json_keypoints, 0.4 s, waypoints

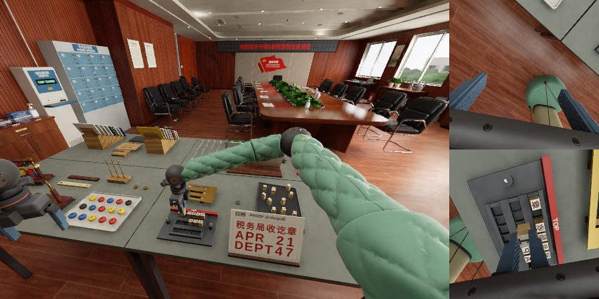R 716 25 117, 0 0 -100, 90 -43 0, 15. L 594 432 294, 0 0 -100, 0 -100 0, 110. Camera 151 -21 742, 84 -25 -48, -28 -96 1
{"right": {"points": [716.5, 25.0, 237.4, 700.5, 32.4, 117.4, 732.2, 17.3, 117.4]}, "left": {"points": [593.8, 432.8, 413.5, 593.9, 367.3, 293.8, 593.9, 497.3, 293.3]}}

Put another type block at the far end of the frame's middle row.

{"right": {"points": [717.7, 59.4, 221.1, 709.0, 63.6, 101.1, 727.4, 55.4, 101.2]}, "left": {"points": [593.6, 432.2, 412.7, 593.8, 367.0, 292.8, 593.7, 497.0, 292.5]}}
